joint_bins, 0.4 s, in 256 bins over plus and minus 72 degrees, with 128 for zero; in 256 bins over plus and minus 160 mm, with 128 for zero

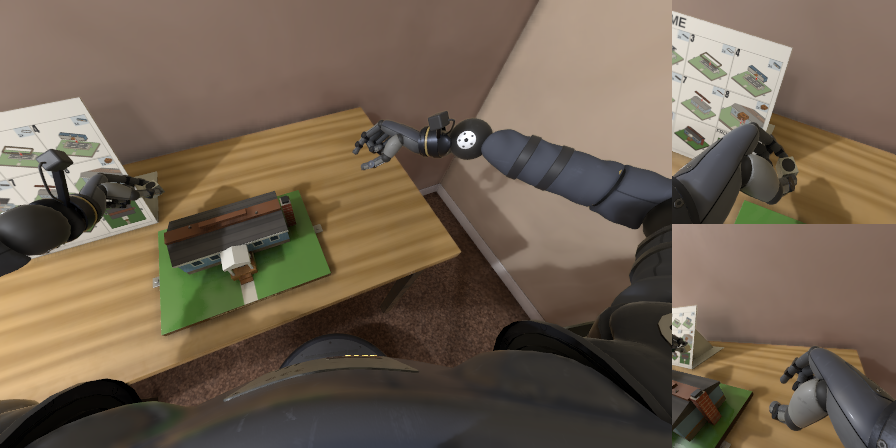R joints 57 60 -72 105 103 -22 20, 539 -122 951, -8 75 -66, 95 26 17, 17, tips 15 24 124, 15 69 126, 7 43 75, -10 40 66, -21 39 60. L joints 23 86 -46 120 24 -34 132, 526 358 931, 48 -57 -67, -71 -70 8, 11, tips 15 -29 124, 15 -65 125, 7 -45 63, -10 -42 56, -22 -41 51. Torso joints 683. Base. Camera 117 -8 1379, 51 -6 -86, -12 -99 0

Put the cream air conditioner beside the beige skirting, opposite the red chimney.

128 128 128 128 128 128 128 46 128 128 128 128 128 128 128 128 128 128 128 128 128 128 128 151 144 85 118 104 186 132 0 128 128 128 128 128 128 128 128 128 128 128 128 128 128 128 128 128 128 128
